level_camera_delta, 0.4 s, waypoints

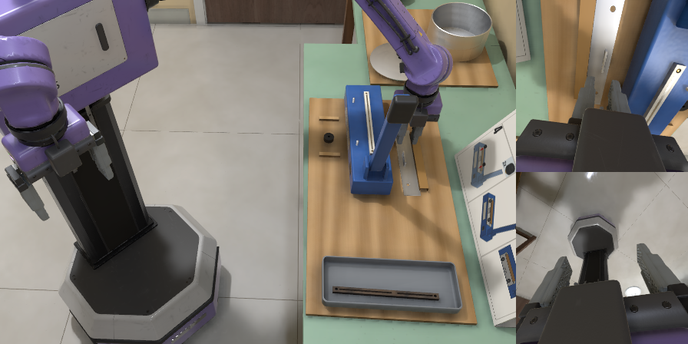R -280 586 449, 0 100 0, -74 0 -67, 94. L 316 886 812, 0 100 0, -100 0 5, 22. Base. Camera 957, -2 78 63, 100 3 0

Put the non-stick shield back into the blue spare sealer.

R500500500 L500530478500500500500 B500500500
